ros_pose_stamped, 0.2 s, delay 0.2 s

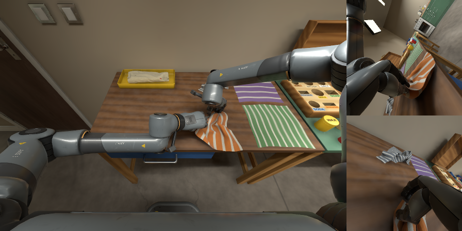R 587 -211 867, 0 -1 -100, 72 -70 1, 36, tips 17 20 123, 26 73 124, 6 73 124, -15 73 121. L 453 -118 923, 43 -33 -84, -9 91 -40, 0, tips 14 -43 124, 24 -50 124, 6 -50 126, -13 -48 121. Base. Head 0 52. Camera 125 0 1416, 62 0 -79, 0 -100 0
right_pose: {position: {x: 0.5873, y: -0.2107, z: 0.8673}, orientation: {x: 0.921, y: 0.390, z: -0.001, w: 0.005}}
right_gripper: {position: 0.0364}
right_thumb: {thumb_x: 0.0169, thumb_y: 0.0202, thumb_z: 0.1232}
right_index: {index_x: 0.0259, index_y: 0.0733, index_z: 0.1245}
right_middle: {middle_x: 0.0056, middle_y: 0.0729, middle_z: 0.1242}
right_ring: {ring_x: -0.0149, ring_y: 0.0733, ring_z: 0.1211}
left_pose: {position: {x: 0.4526, y: -0.1182, z: 0.9231}, orientation: {x: -0.088, y: 0.955, z: -0.191, w: 0.209}}
left_gripper: {position: 0.0000}
left_thumb: {thumb_x: 0.0141, thumb_y: -0.0426, thumb_z: 0.1237}
left_index: {index_x: 0.0237, index_y: -0.0499, index_z: 0.1243}
left_middle: {middle_x: 0.0056, middle_y: -0.0500, middle_z: 0.1256}
left_ring: {ring_x: -0.0126, ring_y: -0.0475, ring_z: 0.1207}
base: {forward: 0.0000, left: 0.0000, turn_left: 0.000}
head: {pan: 0.002, tilt: 0.907}

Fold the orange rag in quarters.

right_pose: {position: {x: 0.5865, y: -0.2107, z: 0.8632}, orientation: {x: 0.921, y: 0.390, z: 0.000, w: 0.005}}
right_gripper: {position: 0.0329}
right_thumb: {thumb_x: 0.0168, thumb_y: 0.0242, thumb_z: 0.1231}
right_index: {index_x: 0.0259, index_y: 0.0713, index_z: 0.1245}
right_middle: {middle_x: 0.0056, middle_y: 0.0733, middle_z: 0.1239}
right_ring: {ring_x: -0.0149, ring_y: 0.0683, ring_z: 0.1211}
left_pose: {position: {x: 0.4547, y: -0.1198, z: 0.9201}, orientation: {x: -0.089, y: 0.949, z: -0.203, w: 0.222}}
left_gripper: {position: 0.0005}
left_thumb: {thumb_x: 0.0204, thumb_y: -0.0717, thumb_z: 0.1100}
left_index: {index_x: 0.0230, index_y: -0.0347, index_z: 0.1164}
left_middle: {middle_x: 0.0056, middle_y: -0.0382, middle_z: 0.1192}
left_ring: {ring_x: -0.0131, ring_y: -0.0479, ring_z: 0.1205}
base: {forward: 0.0002, left: 0.0000, turn_left: 0.000}
head: {pan: 0.004, tilt: 0.906}
